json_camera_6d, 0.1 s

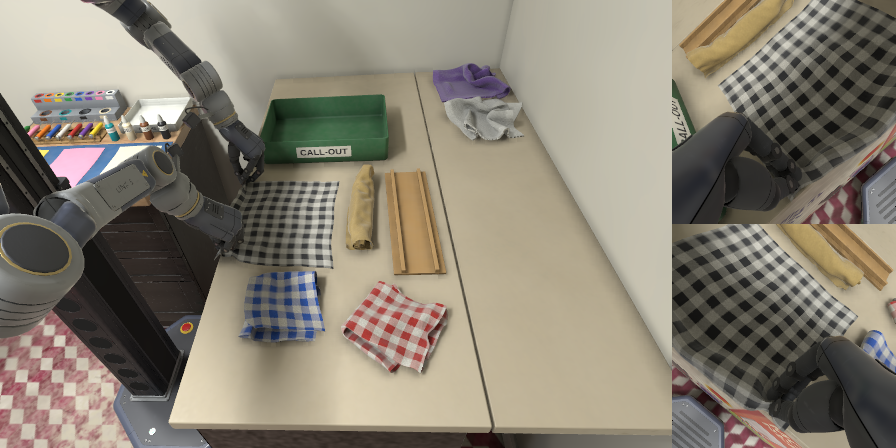R -233 40 856, -18 64 74, 97 2 23, 0, tips 15 40 125, 24 51 126, 6 51 126, -10 43 56, -22 42 51. L -223 -111 1009, -19 75 64, -95 -29 6, 0, tips 15 -41 124, 24 -46 124, 6 -53 126, -10 -43 56, -22 -42 51. Base. Camera 641, -7 -72 -70
{"right": {"position": [-0.233, 0.040, 0.856], "rotation": [-0.133, -0.765, 0.630, 0.974, 0.017, 0.226], "gripper": 0.000, "thumb": [0.015, 0.040, 0.125], "index": [0.024, 0.051, 0.126], "middle": [0.006, 0.051, 0.126], "ring": [-0.010, 0.043, 0.056], "little": [-0.022, 0.042, 0.051]}, "left": {"position": [-0.223, -0.111, 1.009], "rotation": [-0.232, 0.600, -0.766, -0.955, -0.291, 0.061], "gripper": 0.000, "thumb": [0.015, -0.041, 0.124], "index": [0.024, -0.046, 0.124], "middle": [0.006, -0.053, 0.126], "ring": [-0.010, -0.043, 0.056], "little": [-0.022, -0.042, 0.051]}, "base": [0.000, 0.000, 0.000]}

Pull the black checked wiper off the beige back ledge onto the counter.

{"right": {"position": [-0.235, 0.040, 0.855], "rotation": [-0.135, -0.770, 0.624, 0.975, 0.009, 0.221], "gripper": 0.022, "thumb": [0.015, 0.023, 0.124], "index": [0.024, 0.070, 0.126], "middle": [0.006, 0.068, 0.125], "ring": [-0.010, 0.041, 0.063], "little": [-0.021, 0.040, 0.059]}, "left": {"position": [-0.224, -0.112, 1.009], "rotation": [-0.232, 0.598, -0.767, -0.955, -0.289, 0.063], "gripper": 0.023, "thumb": [0.015, -0.021, 0.124], "index": [0.025, -0.070, 0.125], "middle": [0.006, -0.071, 0.125], "ring": [-0.010, -0.039, 0.063], "little": [-0.021, -0.039, 0.057]}, "base": [0.000, 0.000, 0.000]}
